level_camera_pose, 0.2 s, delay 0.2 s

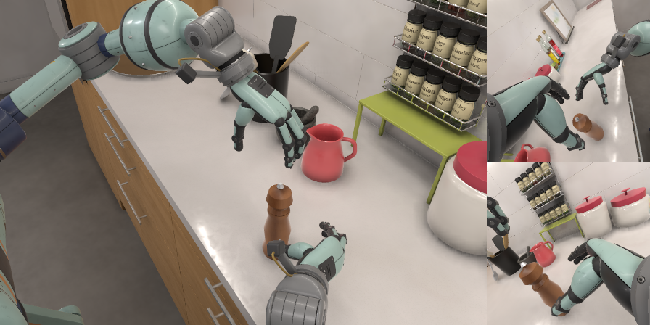R 100 580 500, -31 50 81, 93 -1 36, 91, tips 15 -6 125, 21 99 126, 4 101 126, -13 100 122. L 35 445 578, 0 100 0, -90 0 43, 82, tips 15 2 124, 21 -96 126, 4 -95 125, -13 -95 121. Camera 1636, 0 63 78, 100 0 0
R525645375469550581593499536091t500500500i500500500m500500500r500500500 L509611395500600500410500543082t500500500i500500500m500500500r500500500

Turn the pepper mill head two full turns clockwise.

R527641370469550581593499537090m500498500 L506609394500600500407500536082t500499500
